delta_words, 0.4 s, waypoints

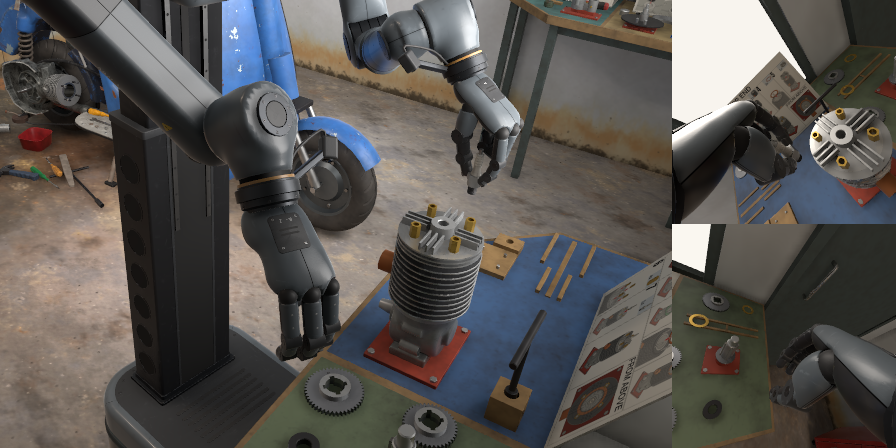R 6 493 543, -1 100 1, 48 1 -88, 28, tips 17 24 124, 26 69 125, 6 69 125, -15 69 121. L 248 465 873, 0 100 -1, -76 0 65, 6, tips 17 -31 123, 25 -62 124, 6 -45 64, -14 -43 56. Base. Camera 755, 5 55 83, 100 -9 0

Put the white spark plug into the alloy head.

R right 1 close 1t500500500i500500499m500500500r500500500 L left 35 up 27 near 49 ccw 14 close 6t503488497i499511496m500500500r500500500 B500500500
